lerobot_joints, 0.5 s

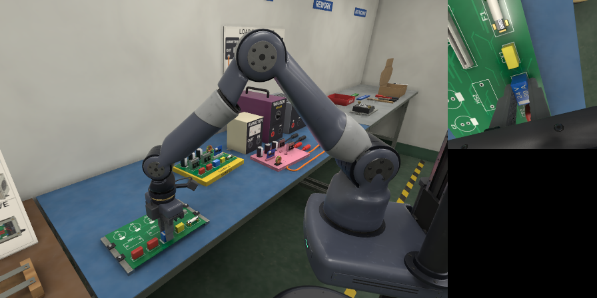R joints -13 54 79 0 47 134, 555 111 33, 1 0 -100, -85 53 0, 18. Torso joints 492. Base. Camera 285 620 540, 19 -89 -41, -98 -21 1
{"j1.pos": -12.5, "j2.pos": 53.9, "j3.pos": 78.5, "j4.pos": 0.2, "j5.pos": 47.1, "j6.pos": 134.1, "grip.pos": 16, "t1.pos": 492.0, "forward.pos": 0.0, "left.pos": 0.0, "turn_left.pos": 0.0}

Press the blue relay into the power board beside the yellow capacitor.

{"j1.pos": -12.5, "j2.pos": 53.8, "j3.pos": 78.5, "j4.pos": 0.1, "j5.pos": 47.4, "j6.pos": 134.1, "grip.pos": 25, "t1.pos": 492.8, "forward.pos": -0.2, "left.pos": -0.1, "turn_left.pos": 0.0}
